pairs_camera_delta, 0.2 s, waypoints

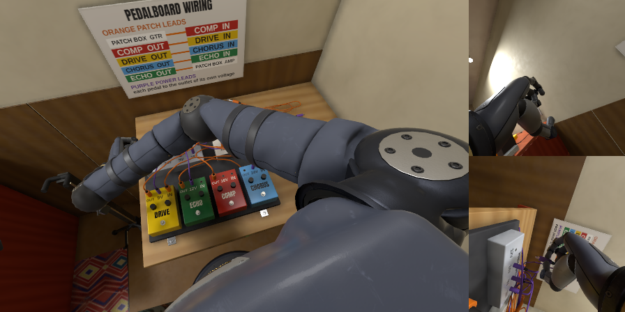R -273 -22 650, 64 -29 71, -69 -62 37, 0, tips 18 36 106, 19 56 108, 6 46 61, -10 43 55, -22 42 50. L -508 38 334, -51 -33 80, 30 80 52, 33, tips 15 -13 110, 15 -80 110, 7 -43 74, -10 -40 66, -21 -39 60. Base. Head -36 58. Camera 672, 0 -53 -85

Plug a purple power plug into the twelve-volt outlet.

R: position x=+2 y=+12 z=+19 rotation rx=+1.4 ry=+2.6 rz=+1.6 grip=+1 thumb thumb_x=+1 thumb_y=+15 thumb_z=-9 index index_x=+2 index_y=-15 index_z=-10 middle middle_x=+0 middle_y=+0 middle_z=+0 ring ring_x=+0 ring_y=+0 ring_z=+1 little little_x=+1 little_y=-1 little_z=+1 | L: position x=+1 y=+0 z=+0 rotation rx=+0.2 ry=+0.1 rz=+0.1 grip=+1 thumb thumb_x=-1 thumb_y=-1 thumb_z=+0 index index_x=-1 index_y=-1 index_z=+0 middle middle_x=+0 middle_y=+0 middle_z=+0 ring ring_x=+0 ring_y=+0 ring_z=-1 little little_x=+0 little_y=+0 little_z=+0 | base forward=+0 left=+0 turn_left=-0.1 | head pan=+0.1 tilt=-0.1
